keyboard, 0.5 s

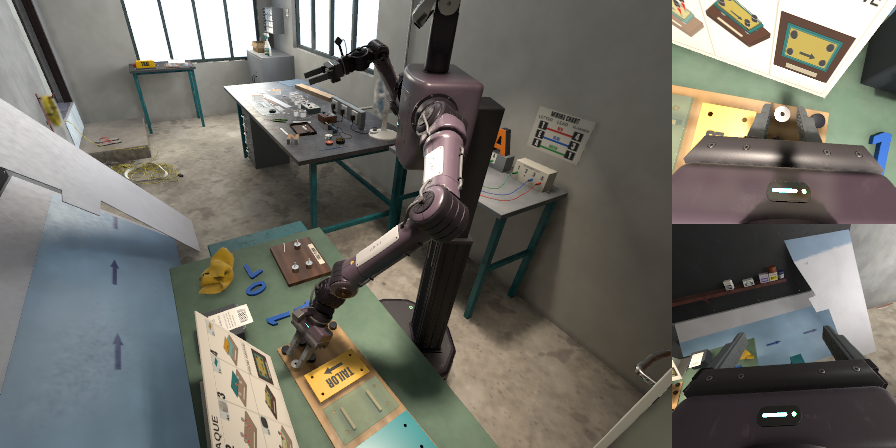R -95 290 1403, -93 29 -21, -22 2 98, 110. L -93 827 560, -44 82 -36, -63 0 78, 37. Base. Camera 878, 1 57 82, 100 -2 0

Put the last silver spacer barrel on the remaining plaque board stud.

L> f11 s2
